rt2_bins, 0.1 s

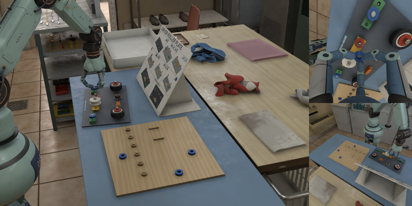R 375 398 933, 0 0 -100, 99 -12 0, 19, tips 0 -22 133, 14 9 133, -13 8 133. Base. Camera 260 -1212 1685, 20 86 -47, 97 -25 -4

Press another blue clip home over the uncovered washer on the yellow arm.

0 126 132 123 128 128 128 247 128 128 128 128 128 128 128 128 128 128 128 128
